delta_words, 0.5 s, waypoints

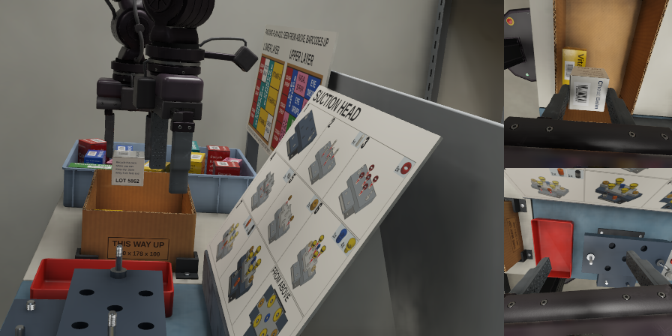R -88 189 797, 0 100 0, 33 0 -94, 110. L -190 236 1113, 1 100 1, 99 -1 17, 53. Base. Camera 409, 2 22 98, 100 -9 0

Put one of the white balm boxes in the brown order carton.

R right 0 tipaway 0 L left 2 down 2 near 85 cw 1 close 6 B500500500
